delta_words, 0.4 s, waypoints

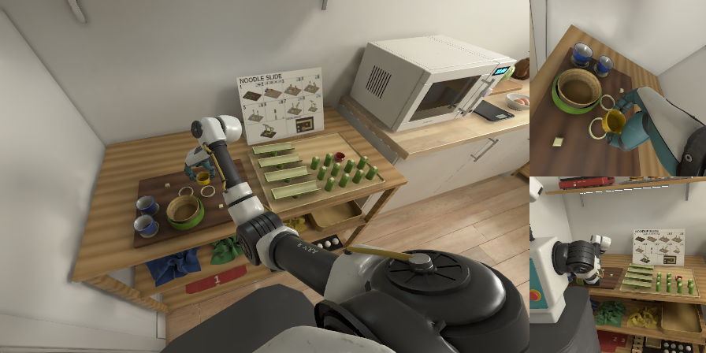R -210 542 470, 0 100 0, -100 0 3, 40, tips 15 17 124, 23 73 125, 6 71 125, -10 42 56, -22 41 51. Base. Head -29 47. Camera 1451, 1 75 66, 100 -2 0

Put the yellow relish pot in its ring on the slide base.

R down 12 away 1 tipaway 1 close 15t501509499i499496499m500494498r500500500l500501500
